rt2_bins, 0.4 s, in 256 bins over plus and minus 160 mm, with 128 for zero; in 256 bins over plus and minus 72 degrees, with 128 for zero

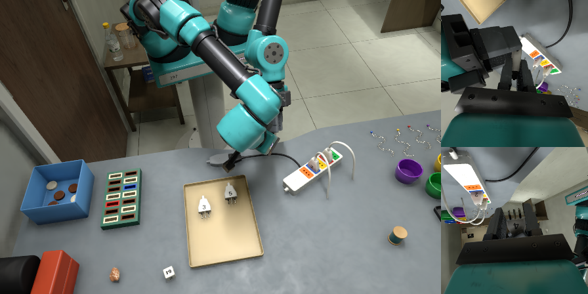R 734 -15 150, -34 49 -80, -86 -51 5, 35. L 721 13 182, 53 -13 -84, -48 76 -43, 12. Camera 1240 -261 799, -63 15 -76, 32 94 -8

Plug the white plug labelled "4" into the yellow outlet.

0 128 128 128 128 128 128 71 128 128 128 128 128 128 254
